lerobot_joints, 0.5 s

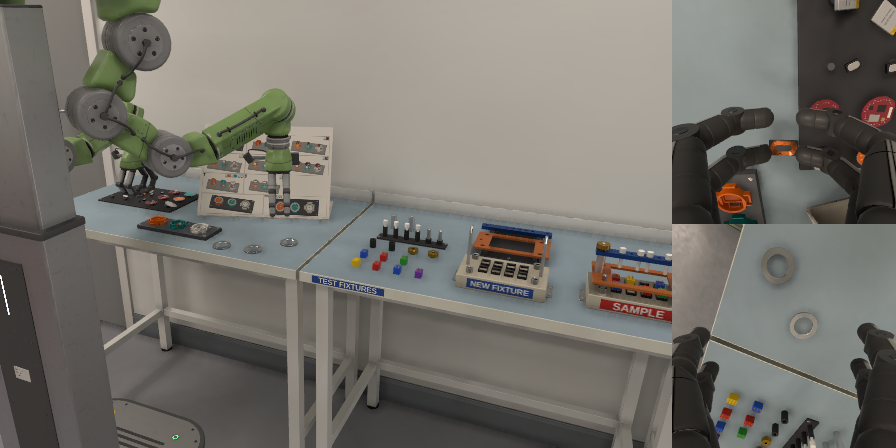R joints 30 -36 76 71 123 145 65, 372 -367 135, 0 0 -100, 89 46 0, 126, tips 18 -74 147, 18 74 147, -18 74 147, -18 -74 147. L joints 0 -10 37 80 129 136 -55, 463 195 55, 0 0 -100, 100 -8 0, 17, tips 19 17 130, 18 -16 130, -18 -18 131, -18 18 131. Torso joints 765. Base. Camera -878 -1041 612, 87 35 -36, 38 -92 1
{"right_j1.pos": 30.1, "right_j2.pos": -35.7, "right_j3.pos": 76.1, "right_j4.pos": 70.9, "right_j5.pos": 122.5, "right_j6.pos": 144.6, "right_j7.pos": 64.7, "right_grip.pos": 100, "right_thumb_x.pos": 18.4, "right_thumb_y.pos": -73.8, "right_thumb_z.pos": 146.7, "right_index_x.pos": 18.4, "right_index_y.pos": 73.7, "right_index_z.pos": 146.7, "right_middle_x.pos": -18.4, "right_middle_y.pos": 73.7, "right_middle_z.pos": 146.7, "right_ring_x.pos": -18.4, "right_ring_y.pos": -73.7, "right_ring_z.pos": 146.7, "left_j1.pos": -0.4, "left_j2.pos": -9.8, "left_j3.pos": 36.6, "left_j4.pos": 80.2, "left_j5.pos": 128.5, "left_j6.pos": 136.2, "left_j7.pos": -55.3, "left_grip.pos": 13, "left_thumb_x.pos": 18.7, "left_thumb_y.pos": 16.6, "left_thumb_z.pos": 130.4, "left_index_x.pos": 18.4, "left_index_y.pos": -16.1, "left_index_z.pos": 130.1, "left_middle_x.pos": -18.4, "left_middle_y.pos": -18.3, "left_middle_z.pos": 131.2, "left_ring_x.pos": -18.4, "left_ring_y.pos": 18.3, "left_ring_z.pos": 131.3, "t1.pos": 764.9, "forward.pos": 0.0, "left.pos": 0.0, "turn_left.pos": 0.0}

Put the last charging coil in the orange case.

{"right_j1.pos": 30.1, "right_j2.pos": -35.6, "right_j3.pos": 76.1, "right_j4.pos": 70.9, "right_j5.pos": 122.6, "right_j6.pos": 144.5, "right_j7.pos": 64.8, "right_grip.pos": 100, "right_thumb_x.pos": 18.4, "right_thumb_y.pos": -73.8, "right_thumb_z.pos": 146.7, "right_index_x.pos": 18.4, "right_index_y.pos": 73.6, "right_index_z.pos": 146.7, "right_middle_x.pos": -18.4, "right_middle_y.pos": 73.6, "right_middle_z.pos": 146.7, "right_ring_x.pos": -18.4, "right_ring_y.pos": -73.6, "right_ring_z.pos": 146.7, "left_j1.pos": -18.2, "left_j2.pos": -19.8, "left_j3.pos": 36.2, "left_j4.pos": 92.2, "left_j5.pos": 126.7, "left_j6.pos": 139.4, "left_j7.pos": -36.3, "left_grip.pos": 13, "left_thumb_x.pos": 18.7, "left_thumb_y.pos": 17.1, "left_thumb_z.pos": 130.4, "left_index_x.pos": 18.4, "left_index_y.pos": -16.8, "left_index_z.pos": 130.3, "left_middle_x.pos": -18.4, "left_middle_y.pos": -9.3, "left_middle_z.pos": 126.2, "left_ring_x.pos": -18.4, "left_ring_y.pos": 9.8, "left_ring_z.pos": 126.8, "t1.pos": 764.9, "forward.pos": -0.1, "left.pos": 0.1, "turn_left.pos": 0.0}
